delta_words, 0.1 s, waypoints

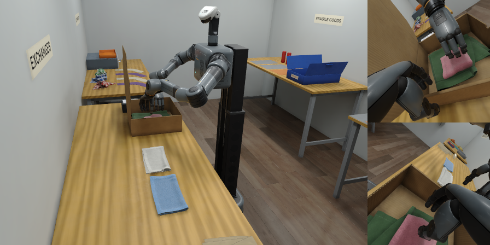R -157 720 1861, -1 100 3, 23 3 -97, 44, tips 17 17 124, 26 77 125, 6 77 125, -15 77 121. L -216 672 1680, 1 100 -1, 56 -1 -83, 44, tips 17 -16 123, 26 -77 124, 6 -77 124, -15 -77 121. Base. Camera 860, 1 41 91, 100 -1 0

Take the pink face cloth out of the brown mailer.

R right 2 down 14 near 8 tipaway 0 open 1t500500500i500500500m500500500r500500500 L left 10 down 30 away 40 tipaway 1 cw 4 open 1t500500500i500500500m500500500r500500500 B500500501
